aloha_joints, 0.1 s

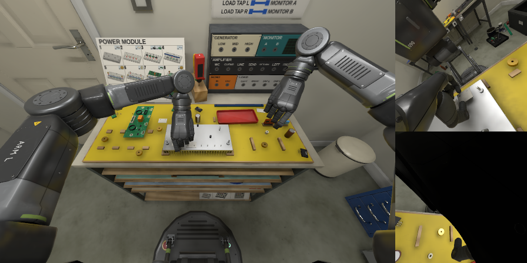R joints 97 48 -78 81 124 -115 -105, 443 -272 148, 0 0 -100, -86 50 0, 29, tips 16 17 107, 16 77 107, 6 43 74, -10 40 66, -21 39 59. L joints 94 20 -91 83 121 -104 -113, 411 67 55, 0 0 -100, 100 0 0, 12, tips 17 -28 107, 18 -64 108, 6 -45 62, -10 -43 56, -22 -41 51. Torso joints 209. Base. Head 0 45. Camera 137 -1 487, 61 0 -79, 0 -100 0
[1.643, 0.341, -1.592, 1.449, 2.110, -1.807, -1.976, 0.12, 0.017, -0.028, 0.107, 0.018, -0.064, 0.108, 0.006, -0.045, 0.062, -0.010, -0.043, 0.056, -0.022, -0.041, 0.051, 1.689, 0.843, -1.364, 1.422, 2.170, -2.010, -1.833, 0.30, 0.016, 0.017, 0.107, 0.016, 0.077, 0.107, 0.006, 0.043, 0.074, -0.010, 0.040, 0.066, -0.021, 0.039, 0.059, 0.209, 0.000, 0.000, 0.000, 0.000, 0.785]

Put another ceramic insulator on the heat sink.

[1.646, 0.333, -1.597, 1.449, 2.105, -1.811, -1.969, 0.00, 0.017, -0.034, 0.104, 0.019, -0.057, 0.105, 0.006, -0.044, 0.063, -0.010, -0.043, 0.056, -0.021, -0.041, 0.052, 1.690, 0.843, -1.363, 1.422, 2.170, -2.009, -1.833, 0.30, 0.017, 0.016, 0.107, 0.016, 0.077, 0.107, 0.006, 0.043, 0.073, -0.010, 0.040, 0.065, -0.021, 0.039, 0.059, 0.209, 0.000, 0.000, 0.000, -0.001, 0.785]
